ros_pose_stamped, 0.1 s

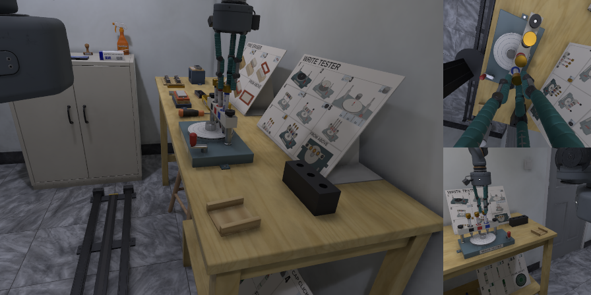R 613 -2 192, -1 0 -100, 91 41 -1, 25. Base. Camera -30 -422 348, 76 50 -42, 58 -82 6
pose: {position: {x: 0.6127, y: -0.0017, z: 0.1918}, orientation: {x: -0.544, y: -0.839, z: 0.001, w: 0.003}}
gripper: {position: 0.0254}
base: {forward: 0.0000, left: 0.0000, turn_left: 0.000}

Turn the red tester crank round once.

pose: {position: {x: 0.6092, y: -0.0024, z: 0.1928}, orientation: {x: -0.545, y: -0.839, z: 0.001, w: 0.002}}
gripper: {position: 0.0216}
base: {forward: 0.0000, left: 0.0001, turn_left: 0.000}
